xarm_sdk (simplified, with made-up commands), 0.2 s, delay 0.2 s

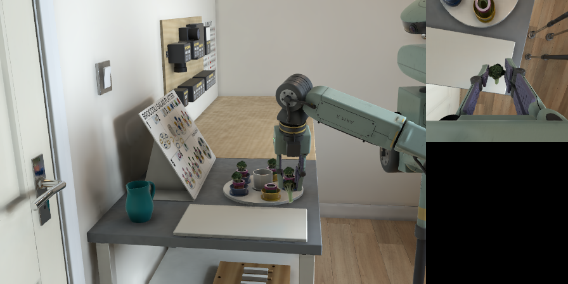R 561 189 119, 2 -27 -96, -100 -5 0, 31. Base. Camera 647 1368 545, 9 -96 -26, -100 -8 -3
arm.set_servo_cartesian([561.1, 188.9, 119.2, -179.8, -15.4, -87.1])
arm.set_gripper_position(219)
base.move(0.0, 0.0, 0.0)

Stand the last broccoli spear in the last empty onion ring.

arm.set_servo_cartesian([581.1, 113.4, 133.5, -180.1, -39.4, -77.6])
arm.set_gripper_position(152)
